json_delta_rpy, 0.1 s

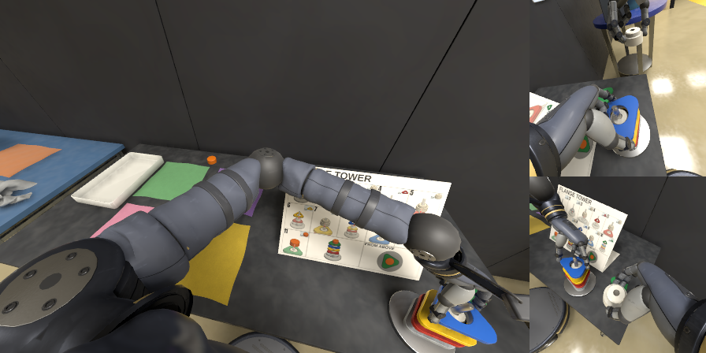R 408 -444 228, -22 35 -91, 84 54 0, 42, tips 15 16 124, 23 73 126, 7 74 125, -10 43 56, -22 41 51. L 388 -249 145, -27 -24 -93, -65 76 -1, 61, tips 16 4 124, 15 -99 126, 6 -45 63, -10 -43 56, -22 -42 51. Base. Head 30 42. Camera 123 41 584, 64 37 -67, 50 -87 0

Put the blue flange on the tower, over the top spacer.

{"right": {"grip": 0.29}, "left": {"position": {"x": 0.0, "y": 0.2, "z": -1.3}, "grip": 0.47}}
